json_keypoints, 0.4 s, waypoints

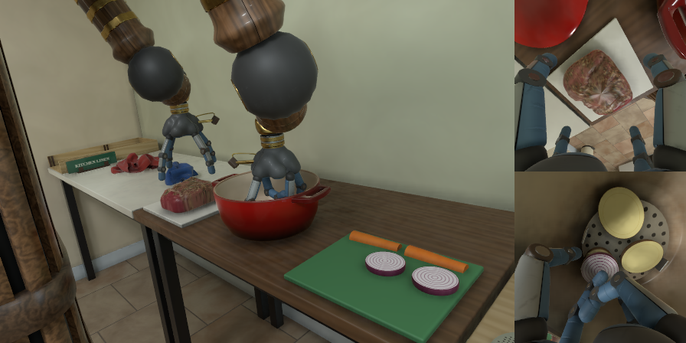R 496 44 59, 0 0 -100, 100 -4 0, 89, tips 0 -59 179, -25 0 114, 0 50 179, 6 0 165. L 441 437 144, 0 0 -100, 23 -97 0, 195, tips 0 110 179, 110 0 179, 0 -110 179, -110 0 179. Base. Camera -51 -647 416, 56 79 -26, 79 -60 -11
{"right": {"points": [496.0, 44.2, 178.5, 441.1, 46.4, 58.7, 550.2, 41.5, 58.4], "thumb": [0.0, -59.2, 178.8], "index": [-25.2, 0.0, 114.0], "middle": [0.2, 49.7, 178.9], "ring": [6.5, 0.0, 164.8]}, "left": {"points": [441.3, 437.2, 264.1, 465.3, 332.5, 143.8, 416.6, 542.3, 144.4], "thumb": [0.0, 109.7, 178.8], "index": [109.8, 0.0, 178.8], "middle": [0.0, -109.8, 178.8], "ring": [-109.8, 0.0, 178.8]}, "base": [0.0, 0.0, 0.000]}

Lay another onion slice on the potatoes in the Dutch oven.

{"right": {"points": [497.1, 22.7, 251.1, 442.7, 17.1, 131.1, 551.3, 28.4, 131.0], "thumb": [0.0, -59.4, 178.8], "index": [-25.5, 0.0, 113.5], "middle": [-0.6, 49.9, 178.8], "ring": [6.9, 0.0, 164.6]}, "left": {"points": [441.0, 437.1, 264.2, 465.1, 332.6, 143.8, 416.4, 542.4, 144.6]}, "base": [0.0, -0.1, 0.000]}
